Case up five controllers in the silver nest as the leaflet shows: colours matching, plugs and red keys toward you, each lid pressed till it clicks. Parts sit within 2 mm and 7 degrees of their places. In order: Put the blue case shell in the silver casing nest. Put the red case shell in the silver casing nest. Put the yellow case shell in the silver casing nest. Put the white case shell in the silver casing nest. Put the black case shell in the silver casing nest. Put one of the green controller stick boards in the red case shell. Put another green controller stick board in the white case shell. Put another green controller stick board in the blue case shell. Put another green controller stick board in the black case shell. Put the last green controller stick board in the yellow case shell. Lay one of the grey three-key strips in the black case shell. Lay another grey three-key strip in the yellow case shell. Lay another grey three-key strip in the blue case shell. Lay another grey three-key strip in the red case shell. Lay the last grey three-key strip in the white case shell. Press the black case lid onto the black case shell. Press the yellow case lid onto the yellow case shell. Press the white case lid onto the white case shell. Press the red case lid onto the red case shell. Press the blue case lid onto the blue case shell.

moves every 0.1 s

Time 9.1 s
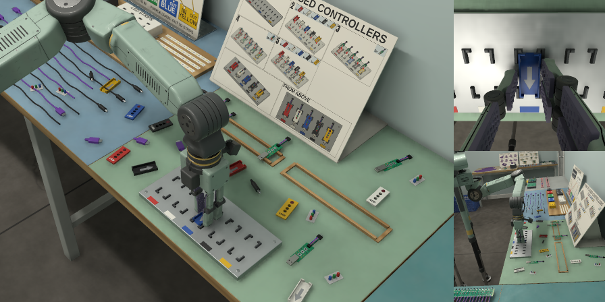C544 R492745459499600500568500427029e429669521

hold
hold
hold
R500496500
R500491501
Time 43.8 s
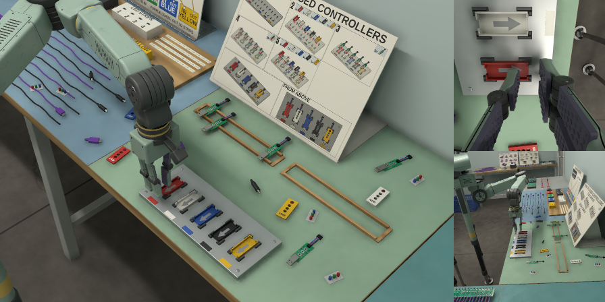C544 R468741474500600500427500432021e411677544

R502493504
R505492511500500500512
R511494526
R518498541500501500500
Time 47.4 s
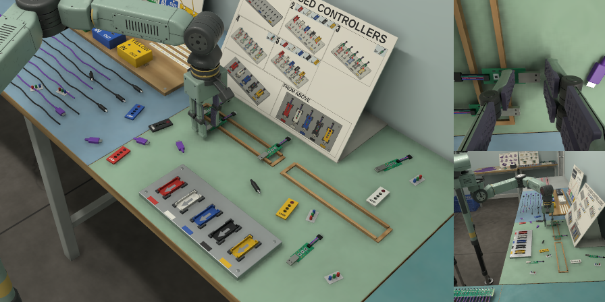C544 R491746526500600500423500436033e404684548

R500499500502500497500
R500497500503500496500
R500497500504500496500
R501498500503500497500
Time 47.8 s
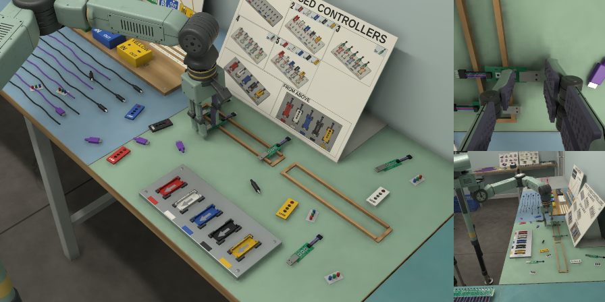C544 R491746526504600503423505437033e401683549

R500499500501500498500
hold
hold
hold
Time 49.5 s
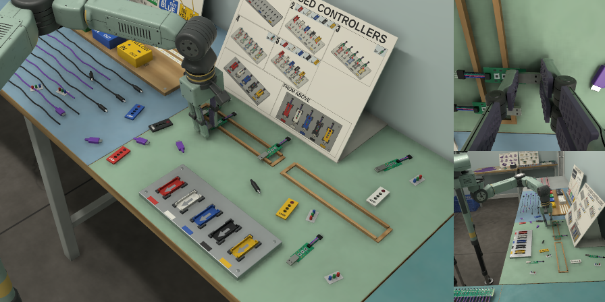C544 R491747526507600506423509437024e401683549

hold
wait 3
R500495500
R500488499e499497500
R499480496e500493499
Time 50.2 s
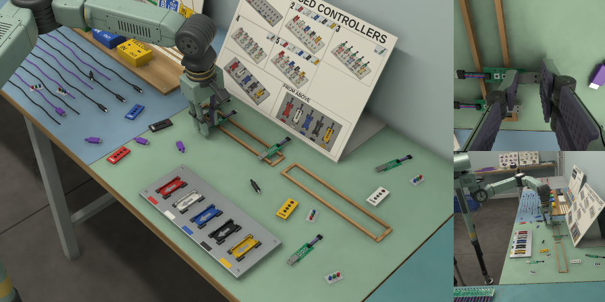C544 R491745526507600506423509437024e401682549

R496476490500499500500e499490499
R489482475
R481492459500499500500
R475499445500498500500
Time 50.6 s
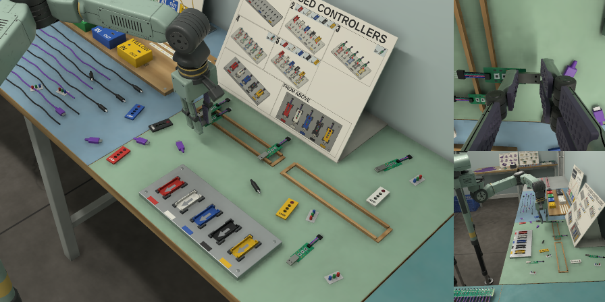C544 R487737516507600507424510436024e400679549

R472500436499498501500
R471502433499498501500
R472504435499498501500
R474506442499498501500
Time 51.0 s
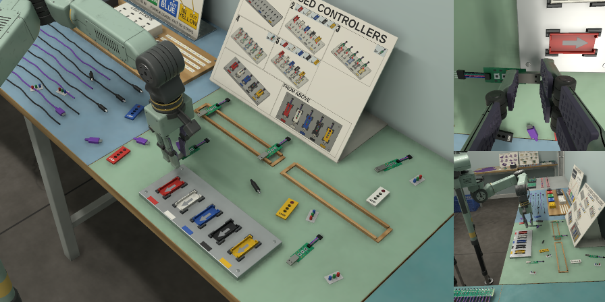C544 R476738493507599507426510434024e404675547

R477508449499498501500
R485507467
R492505482
R498502493
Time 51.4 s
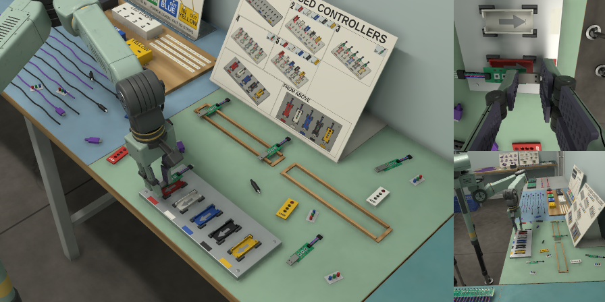C544 R468741474506600507427509432024e412674543

R500501498
hold
hold
R500501500
R500503499
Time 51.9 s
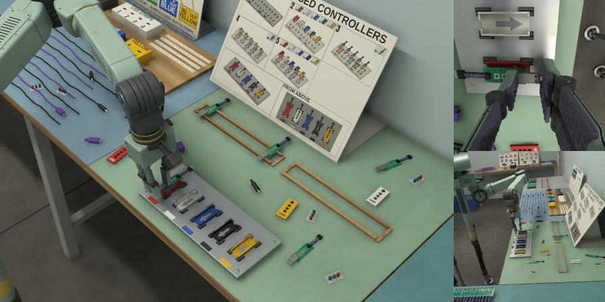C544 R468741473506600506427509432024e412674543

R500506499
R500507500
R500506500
R500504500499500499500e499507501
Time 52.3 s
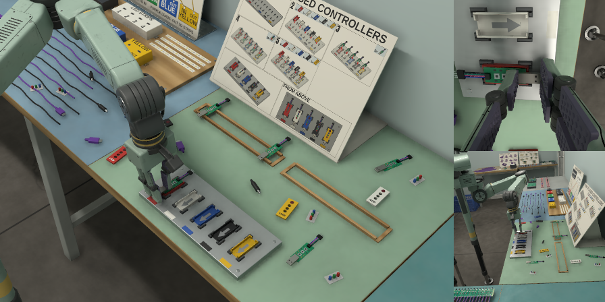C544 R468744473506600506427509432024e413675543

R499502501
R498502502500500500500
R499502501
R501502499
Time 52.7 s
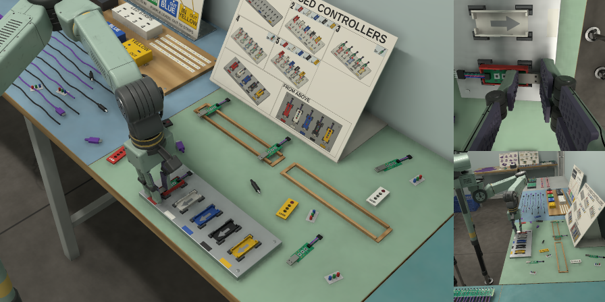C544 R467744474507600506427509432024e412677544

R501502500
R500502500500500500510
R500501500500500500505
hold
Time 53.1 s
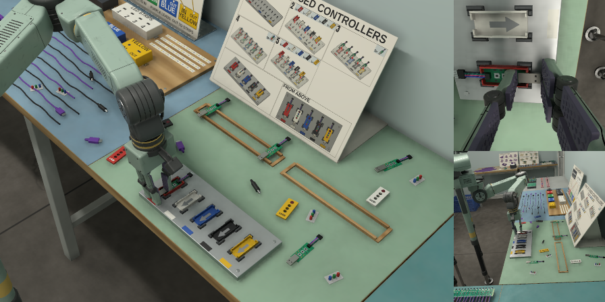C544 R468745474506600506427509432027e412677544

hold
hold
hold
R500495500
R500490501
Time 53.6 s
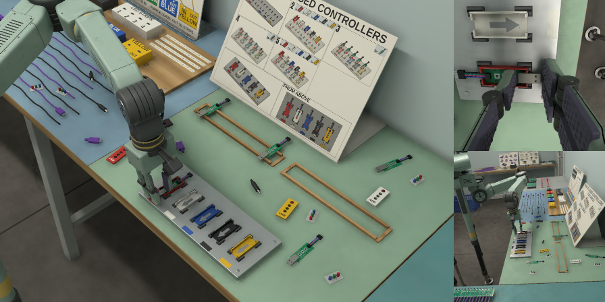C544 R468745473506600506427509432029e412677544

R501483504
R503481510500500500504
R508486525499500501500
R513494541
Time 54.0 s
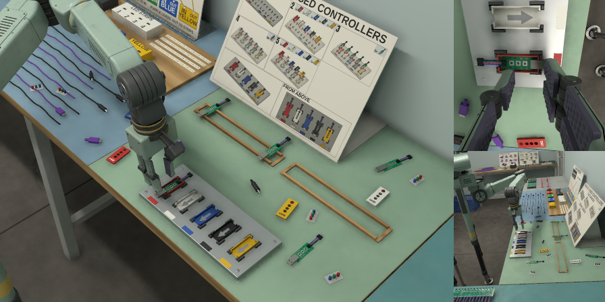C544 R469738477507600506427509432032e408674545

R517499554498501502500
R520500562
R521500567499501502500
R520500566499501502500
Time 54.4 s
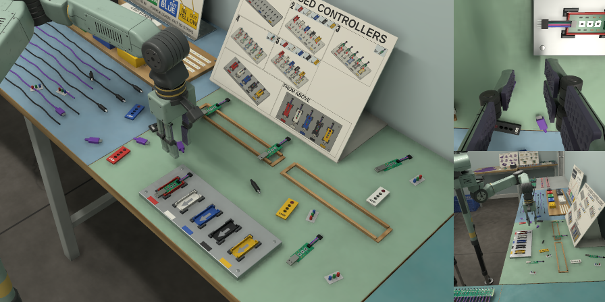C544 R477737504503600503426504433033e398677549

R520502566499501502500
R520504565499501501500e499511502
R519506557
R516508550500500501500
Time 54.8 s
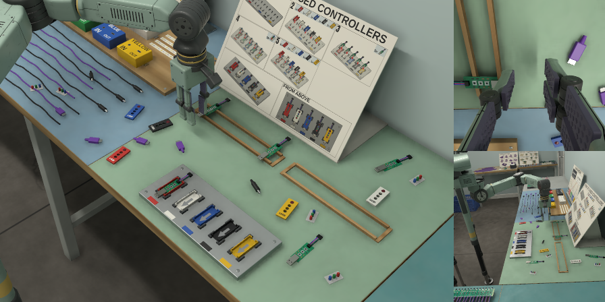C544 R486739530501600500425501434033e397682550

R511508534
R506505517
R503502505
hold
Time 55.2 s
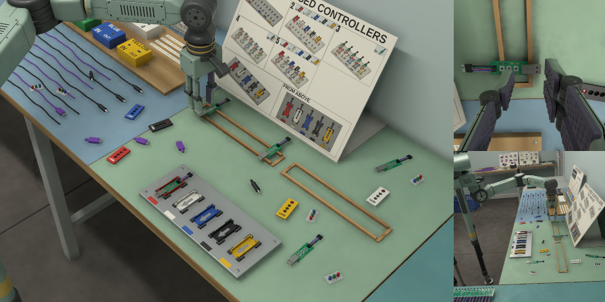C544 R489741540500600500425500434033e399683550

hold
hold
R500502499
R499505499
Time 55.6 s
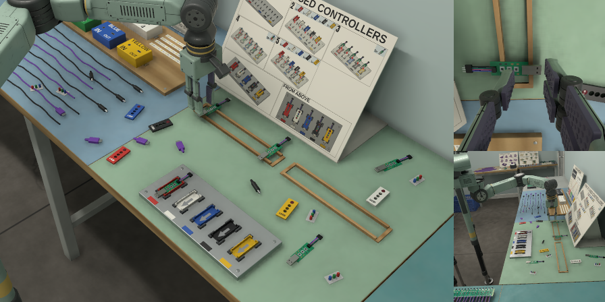C544 R489741540500600500425500434033e399683550

R499510499
R499513499500501500500
R500511499
R500507500500500500488
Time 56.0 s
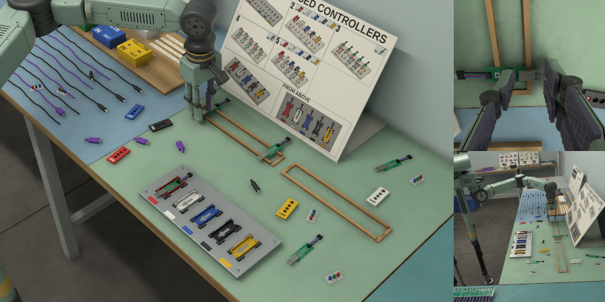C544 R488746540500600500425500434033e398685550

hold
hold
hold
hold
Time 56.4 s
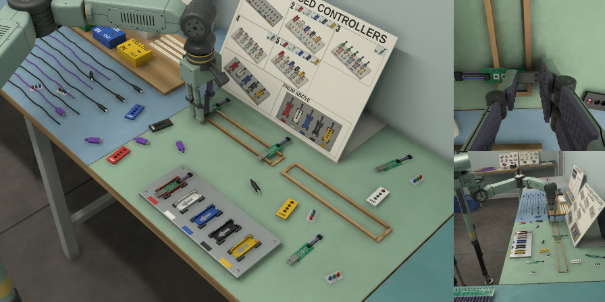C544 R488746540500600500425500434024e398685550

hold
R500500500500500500496
R500495500
R500489499
R499480496
R499476490
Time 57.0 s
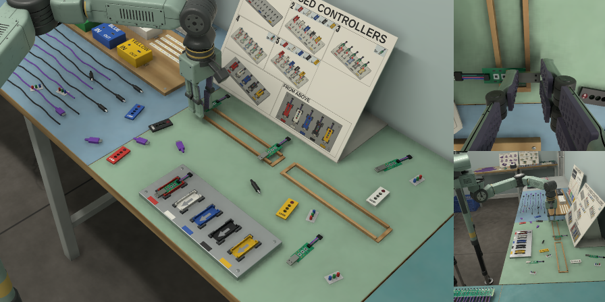C544 R488743539500600500425500434024e398683550

R497483476
R495493461
R493499449499499500500
R492500441
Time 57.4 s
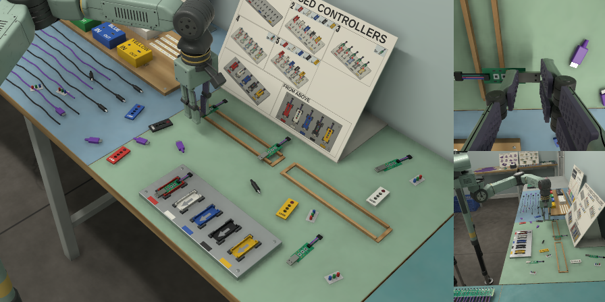C544 R486737524501600501425501434024e399680549

R491500438
R491500437500499501500
R491500438e522498492
R491500439
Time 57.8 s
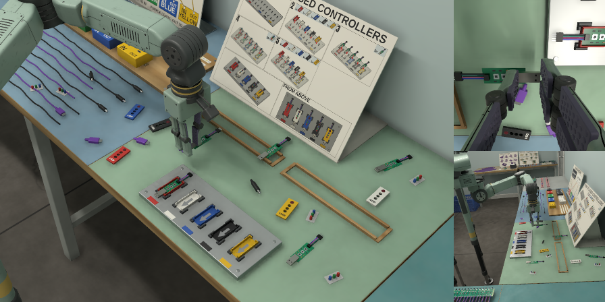C544 R482737498500600501426501433024e406678546

R491501438499499500500
R492503440
R493506446
R494507454
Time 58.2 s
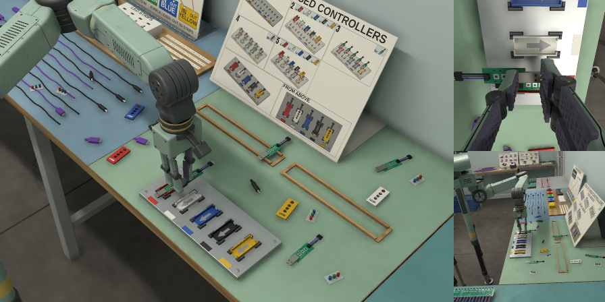C544 R479739473500600501427501432024e419676540

R496506468
R498504484
R499502495
hold
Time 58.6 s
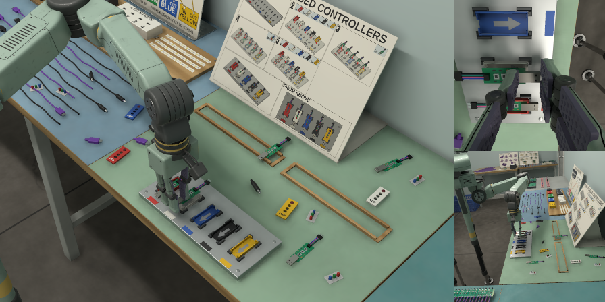C544 R477740464500600500427500432024e424676537

R500500500
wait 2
R500501500
R500503500
R500506500
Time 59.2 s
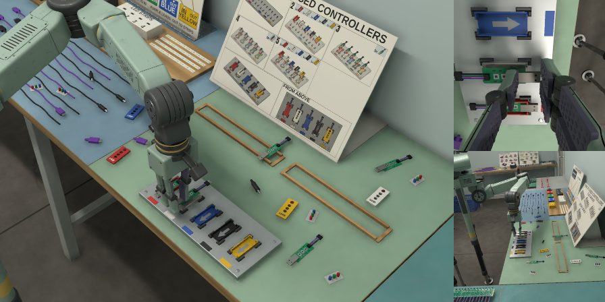C544 R477741464500600500427500432024e424677537

R501508500500499500500
R501506500
R500504500
R499502501
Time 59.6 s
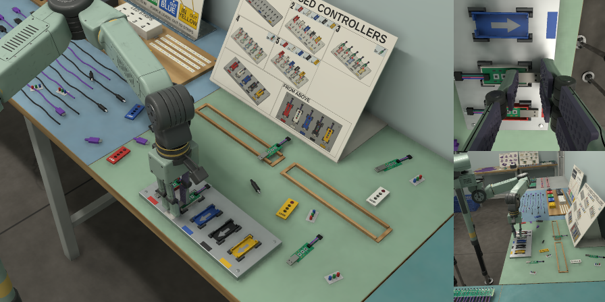C544 R478743464500600500427500431024e425678537

R498502502
R499503501
R500502500
R501502500
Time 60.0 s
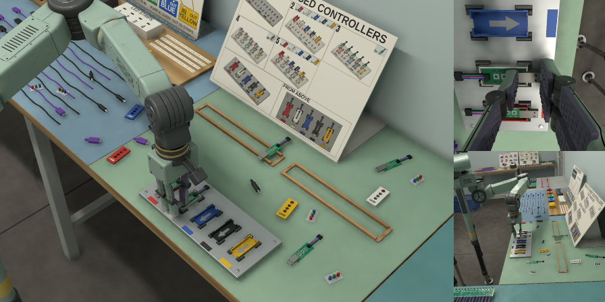C544 R477744464500600500427500431024e424678537

R501502500500500500510
R500501500500500500505
hold
hold
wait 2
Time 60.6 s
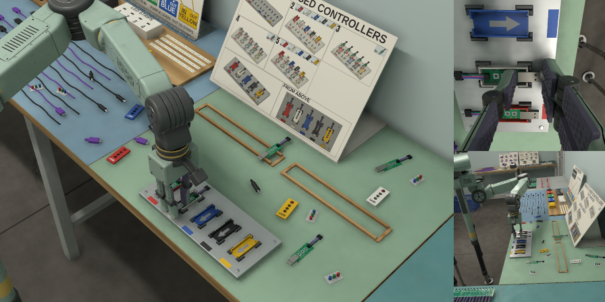C544 R477745464500600500427500431029e425678537

R500496500
R500491500
R503484502
R507481506500500500504
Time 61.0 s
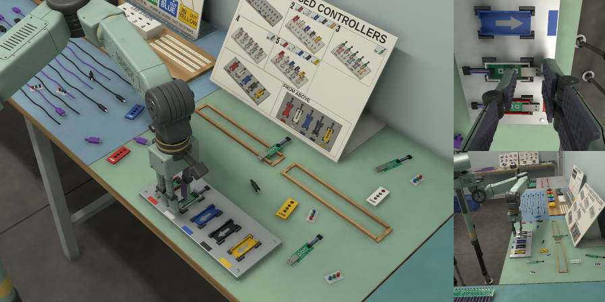C544 R478740464500600500427500431029e424676537

R517487515
R529494525
R538499532
R543500536
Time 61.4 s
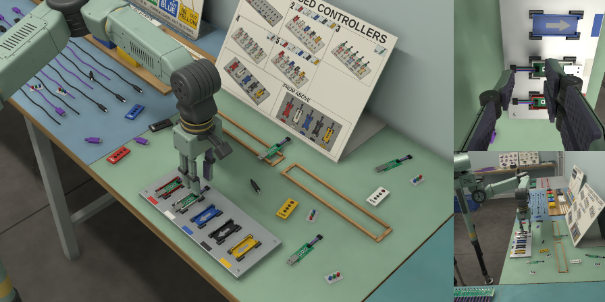C544 R491737475500600500427500431033e424676537

R546500539e509509496
R546500540
R546502540
R545504539
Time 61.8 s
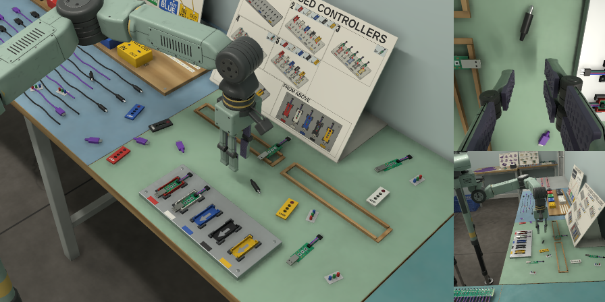C544 R510738492499600499427499431033e429679534

R540506534
R535508530
R523507520
R512505510
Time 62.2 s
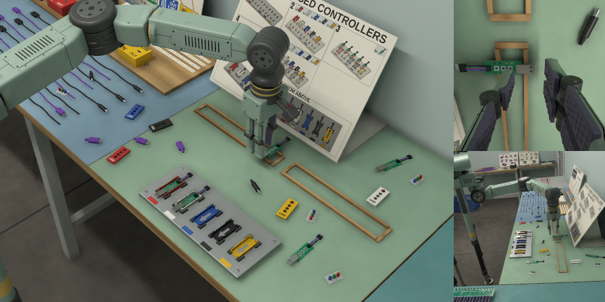C544 R523740503499600500427499431033e436682528

R505503503
R502501501
hold
hold
R499502500500501499500
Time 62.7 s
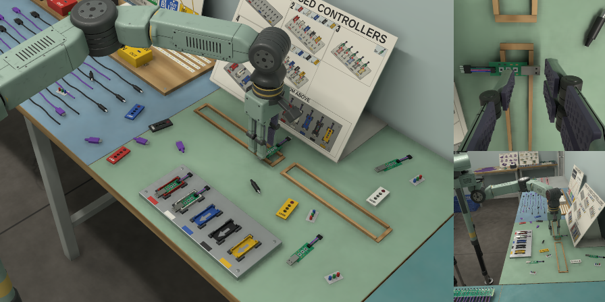C544 R523741503500600500427500431033e437682528

R499505500501501499500
R499510499501501499500
R499513499501501499500
R499511500
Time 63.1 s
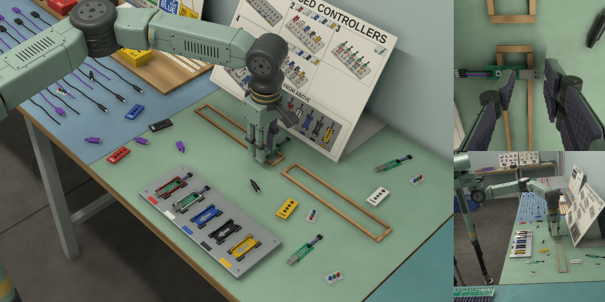C544 R523744503501600501426502432033e436684529

R500507500500500500488
hold
R500502500
R500501500
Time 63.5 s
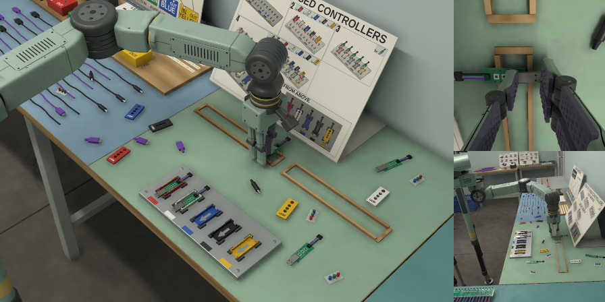C544 R523746503501600501426502432022e436684529

R500500500
R500496500
R499490499
R498481497
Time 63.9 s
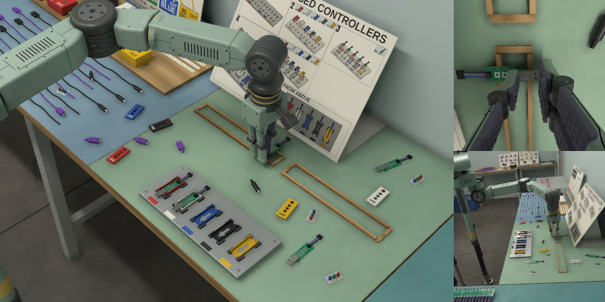C544 R523744503501600501426502432021e436683529

R495476493
R486482481
R477493469
R471499460
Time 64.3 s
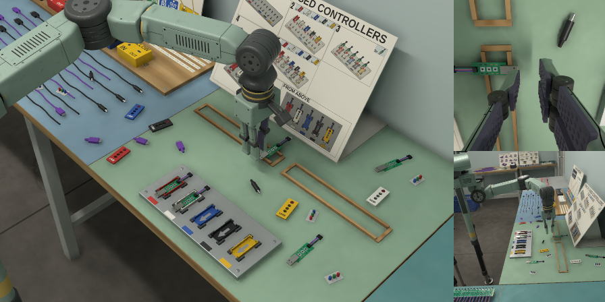C544 R517737495502600502426502432021e433679530

R467500455
R464500450499499501500
R464500451
R465501451
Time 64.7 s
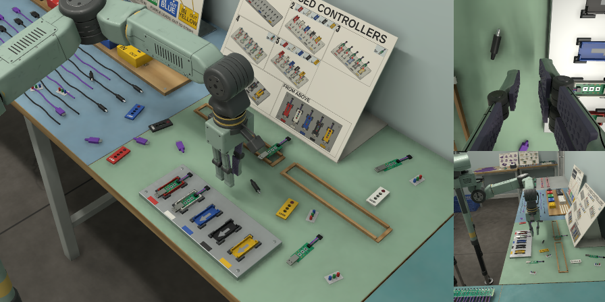C544 R505737478502600501427502432021e431677532

R465503451499500501500
R469506457e508504494
R473508463
R482507475499500501500
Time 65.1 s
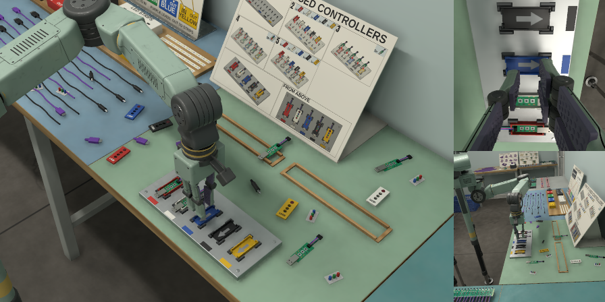C544 R489740457501600501427502432021e434677529

R491504487499500501500
hold
hold
R500500500
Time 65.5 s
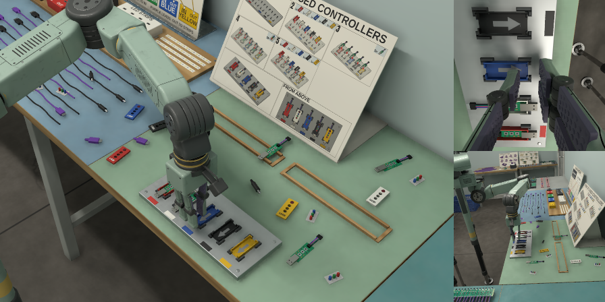C544 R487741454500600500427501432021e436677528

hold
hold
R500498500
R501496501
R503493503
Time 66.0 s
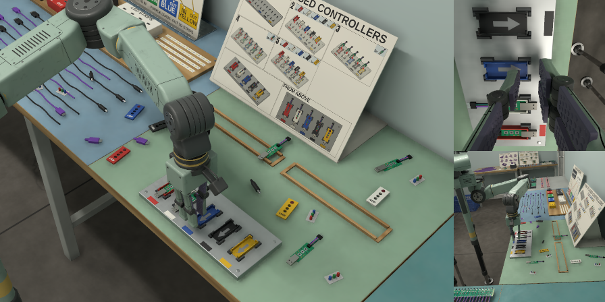C544 R487740454500600500427500432021e435677528

R505492508500500500512
R513494519
R523497531501500499500
R530500541502500498500
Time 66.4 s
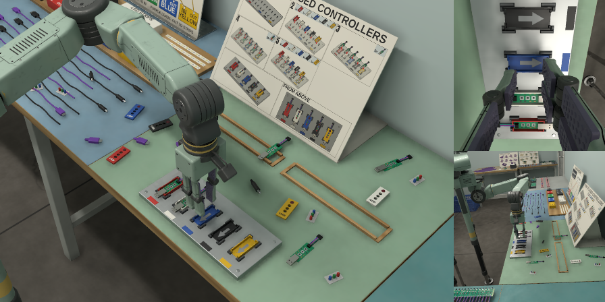C544 R492737461501600501427501432032e433676530

R534501547502499498500
R536500548502500498500
R537500550502500498500
R536501550502500498500
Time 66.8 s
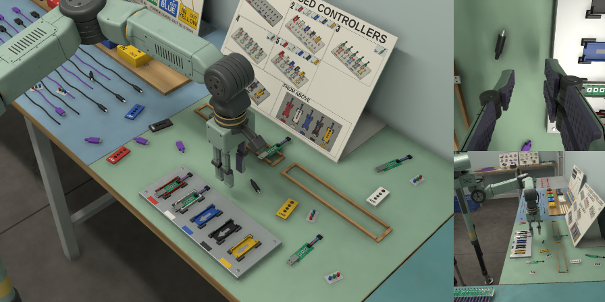C544 R505737479503600503427504432033e432677532

R535503548502500498500
R533507544502500497500
R527510536502500497500
R518508525502500498500
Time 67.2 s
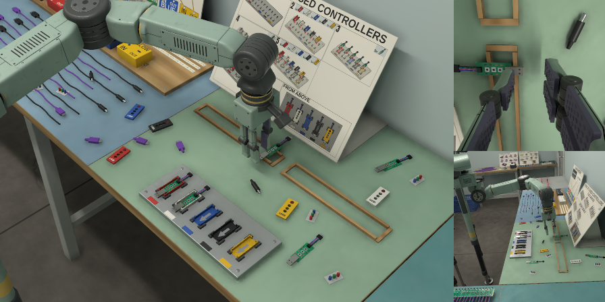C544 R521740500505600505428507431033e433680531

R509504512
R504502504
hold
hold
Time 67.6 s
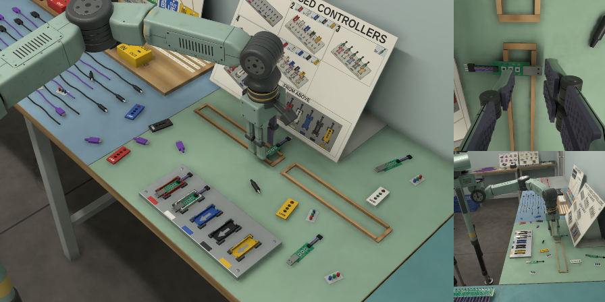C544 R523741503506600506427508432033e434681530

hold
R500501500501500499500
R499502500
R499506500501501499500
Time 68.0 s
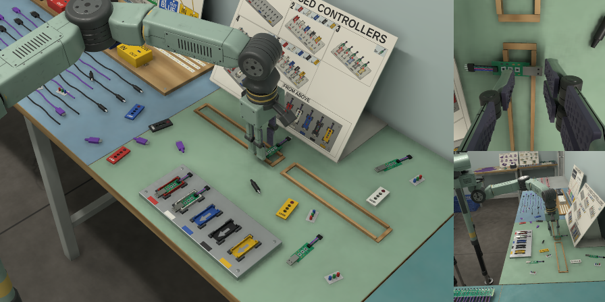C544 R523742503507600507428510432033e434681530

R499509499502502499500
R499511499
R500511500
R500508500
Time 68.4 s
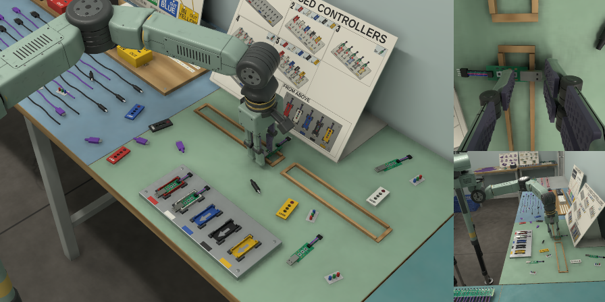C544 R523746503508599508427512433033e434682531

R500504500
R500501500
R500500500500500499488
hold
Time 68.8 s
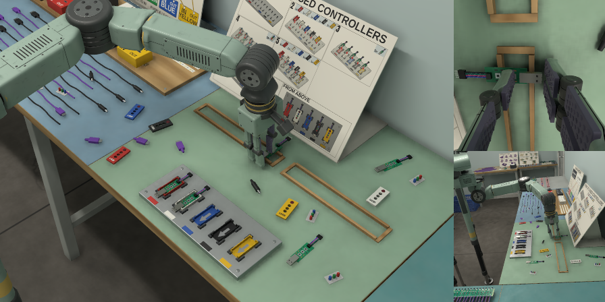C544 R523747503509599508427512433033e433683531

R500500500
hold
hold
hold
R500500500500500501496
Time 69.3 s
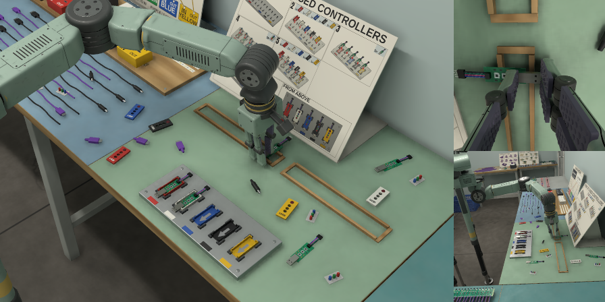C544 R523747503509599508427512433024e433683531

hold
hold
hold
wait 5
R500495500
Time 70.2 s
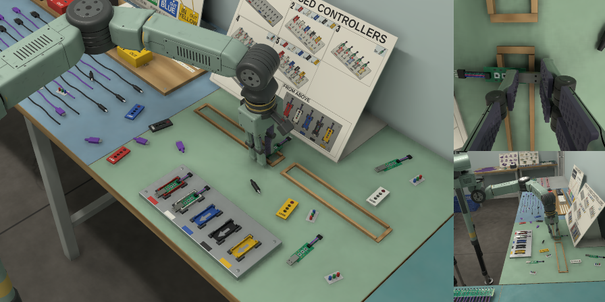C544 R523747503508599508426512433024e434683531

R500488499
R498479497
R494475492
R486481481
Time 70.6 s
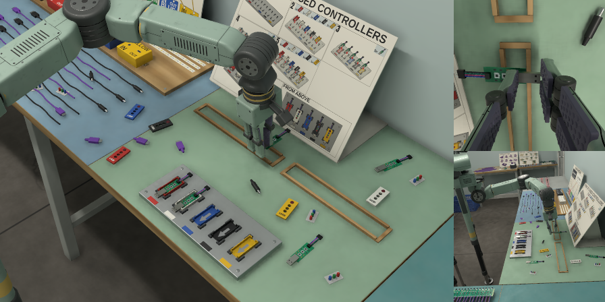C544 R521738501509599508427512433024e433679531

R478493469499499500500
R471499460
R466500454e497498502
R463500450
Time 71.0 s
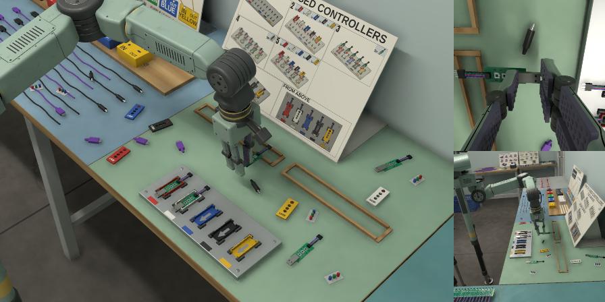C544 R508737483509599508427512433024e430676532

R463500449
R464501451499499502500
R464504450
R469506457
